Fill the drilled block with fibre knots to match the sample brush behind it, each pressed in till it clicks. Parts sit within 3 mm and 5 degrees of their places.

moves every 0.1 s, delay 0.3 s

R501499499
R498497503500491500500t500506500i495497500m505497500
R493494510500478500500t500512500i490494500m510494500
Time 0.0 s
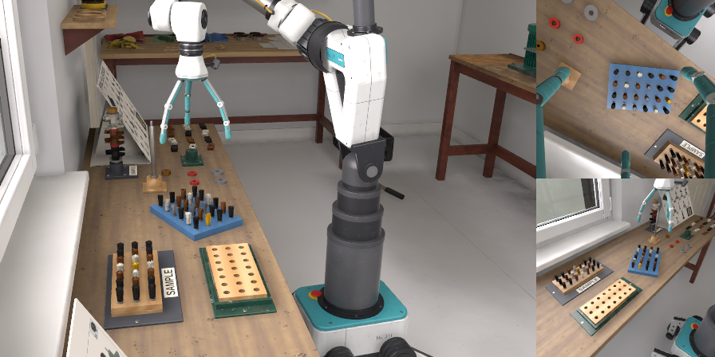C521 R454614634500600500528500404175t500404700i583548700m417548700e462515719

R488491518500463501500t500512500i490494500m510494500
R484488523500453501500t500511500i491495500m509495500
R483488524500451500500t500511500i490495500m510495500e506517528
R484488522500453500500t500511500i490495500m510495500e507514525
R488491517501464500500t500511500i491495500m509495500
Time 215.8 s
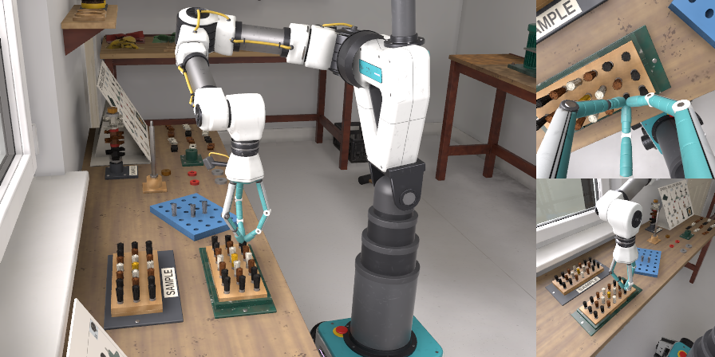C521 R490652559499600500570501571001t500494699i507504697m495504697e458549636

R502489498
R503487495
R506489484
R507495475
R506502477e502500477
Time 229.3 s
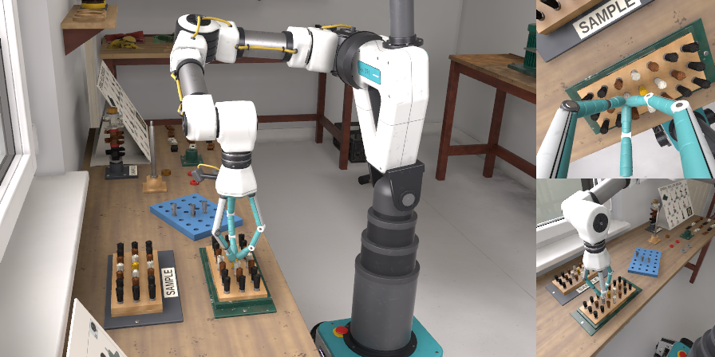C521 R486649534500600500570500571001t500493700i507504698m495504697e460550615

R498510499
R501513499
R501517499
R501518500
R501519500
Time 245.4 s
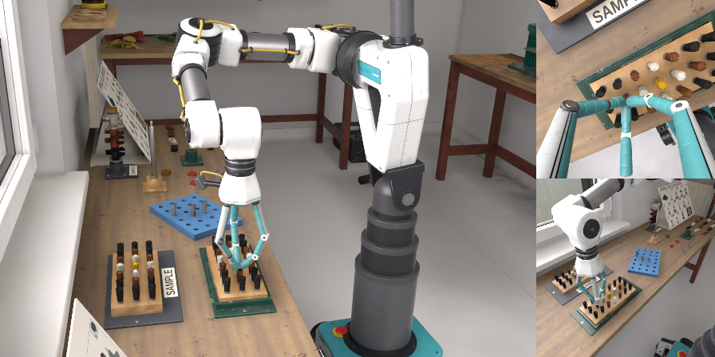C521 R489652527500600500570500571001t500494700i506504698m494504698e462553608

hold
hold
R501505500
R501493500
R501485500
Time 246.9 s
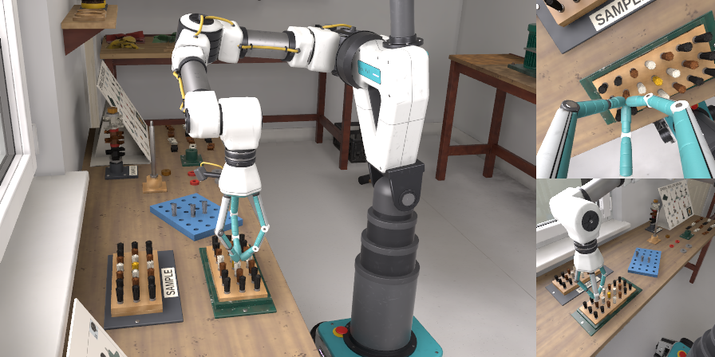C521 R490646527500600500570500571003t500493700i507504699m493505698e462549609

R506453511t500483500i516509500m485509500
R509453515t500483500i516509500m485509500
R512457520t500483500i516509500m485509500e501473520
R512462521t500483500i515509500m484509500
R511471519t500487500i511507500m488507500
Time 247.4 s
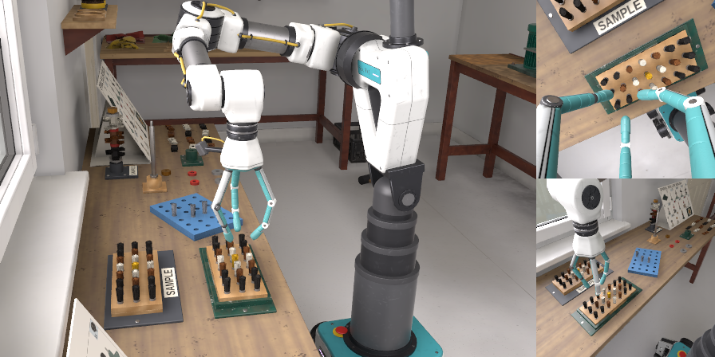C521 R491630531500600500570500571053t500467700i528516700m472516700e463540613

R509479514m493504500
R505488508
R503494503
hold
hold
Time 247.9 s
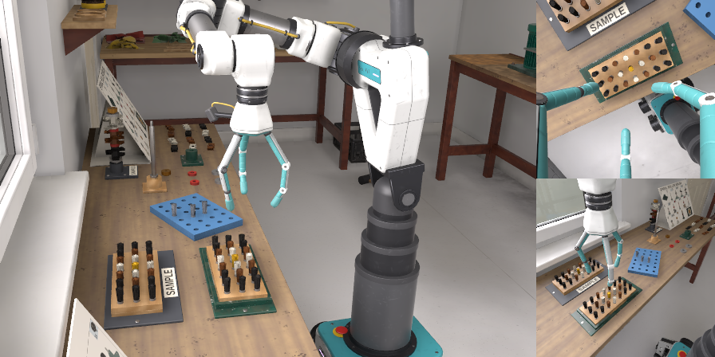C521 R495618538500600500570501571089t500449700i544526700m456526700e463532620

hold
hold
hold
hold
hold
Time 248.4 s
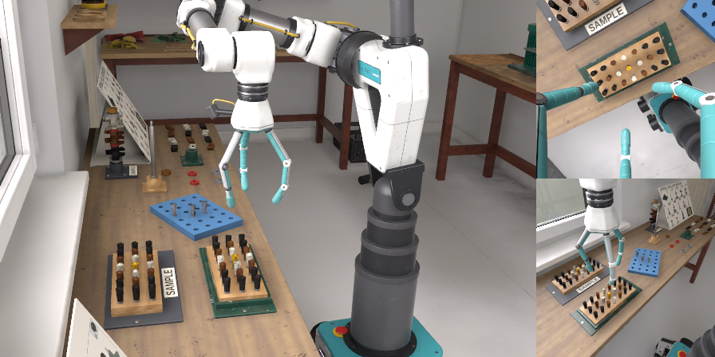C521 R495617538500600500570500571089t500448700i544526700m456526700e463532620

hold
hold
hold
hold
hold
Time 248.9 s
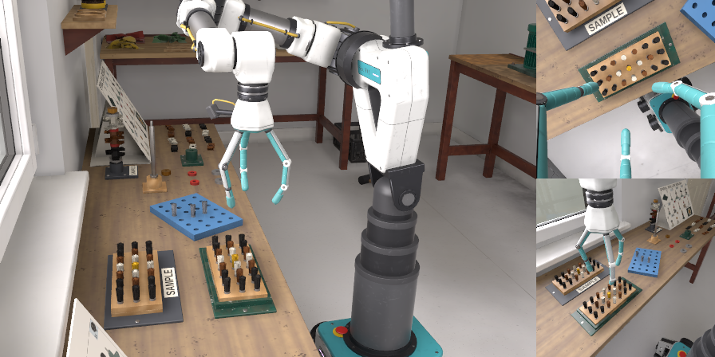C521 R495617538500600500570500571089t500448700i544526700m456526700e463532620

done
